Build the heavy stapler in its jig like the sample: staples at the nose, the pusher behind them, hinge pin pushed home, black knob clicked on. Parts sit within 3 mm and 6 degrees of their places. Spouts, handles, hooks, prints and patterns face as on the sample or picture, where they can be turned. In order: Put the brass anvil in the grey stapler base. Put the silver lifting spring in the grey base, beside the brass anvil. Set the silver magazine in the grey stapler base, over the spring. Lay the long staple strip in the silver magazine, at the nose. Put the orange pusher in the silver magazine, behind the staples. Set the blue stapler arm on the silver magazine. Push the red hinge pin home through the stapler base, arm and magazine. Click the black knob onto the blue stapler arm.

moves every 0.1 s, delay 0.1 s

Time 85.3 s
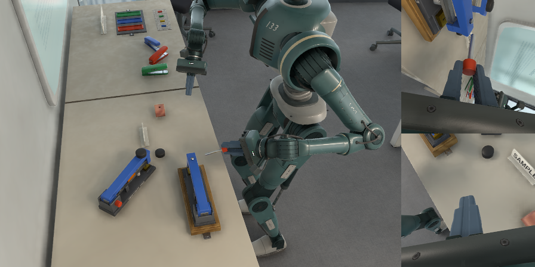C543 R489723542487575435402500520000e502679655 L519724473417540539467409525017e634712478

R505502444499498501500e477515447 L511509469482498506500
R505502445498497501500e482512447 L510509470482498505500
R504502445498497500500 L509510470481499504500
R504502445498497500500 L508511471481499504500
R505503445499497500500 L508512472481500503500
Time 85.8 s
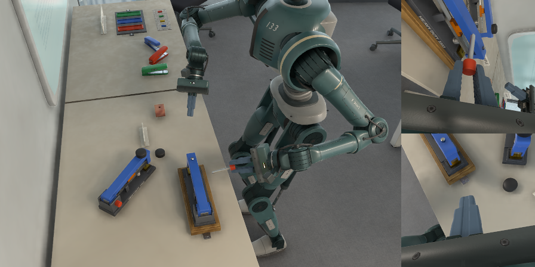C543 R491724512490574433401500515000e491686627 L524729457412543522474420554017e638710482

R505503445499497500500 L507513473481500503500
R504503446499498501500 L506515474481501502500
R503504446498498501500 L505516474481501502500
R504505445498497500500e508499449 L504518475481501502500
R504505446498497500500e511497449 L503520478482502501500
